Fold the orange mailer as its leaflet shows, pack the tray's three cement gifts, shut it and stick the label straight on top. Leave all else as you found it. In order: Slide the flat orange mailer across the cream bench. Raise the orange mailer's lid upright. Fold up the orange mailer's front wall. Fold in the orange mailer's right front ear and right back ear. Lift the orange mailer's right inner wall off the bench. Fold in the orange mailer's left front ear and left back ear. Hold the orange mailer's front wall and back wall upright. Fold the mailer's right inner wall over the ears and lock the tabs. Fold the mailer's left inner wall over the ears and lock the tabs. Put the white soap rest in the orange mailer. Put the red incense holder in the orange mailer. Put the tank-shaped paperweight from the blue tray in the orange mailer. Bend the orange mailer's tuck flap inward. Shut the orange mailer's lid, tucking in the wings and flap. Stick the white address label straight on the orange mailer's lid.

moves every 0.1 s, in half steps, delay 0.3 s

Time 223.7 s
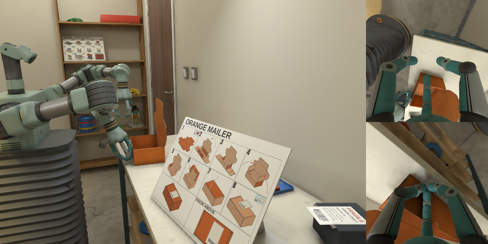C513 R434604530538592506454513588003t500490647i509505647m492505647e431525464 L415571612500600499544500590046t500531646i527485646m473484647e354513648

R488450478494494535500e490482466
R493466484496496524500e494492479
L498498498
hold
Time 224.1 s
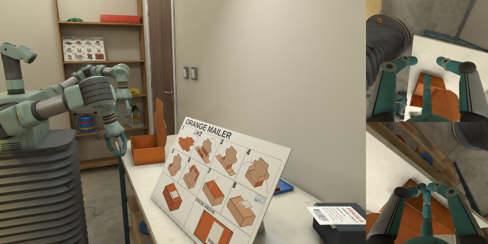C513 R428597526521598503451508587003t500490647i509505647m492505647e428521457 L415571612500600499544500590046t500531646i527485646m473484647e354513648

hold
R498498500
hold
hold
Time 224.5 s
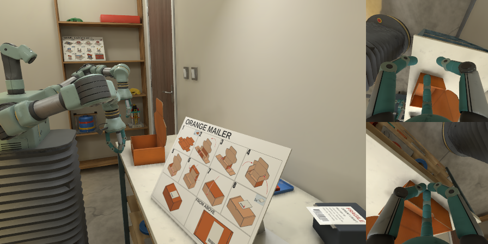C513 R427593524510599502449504586004t500490647i509505647m492505647e427519454 L415571612500600499544500590046t500531646i527485646m473484647e354513648

hold
R498498500
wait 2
R498496500 L498496498
R498488500e502492500 L498488498e505486495
R498476498e502480500 L498476498e505474497
R498462498e502466500 L498460498e507460497
R498450498e502454500 L498448498e507452497
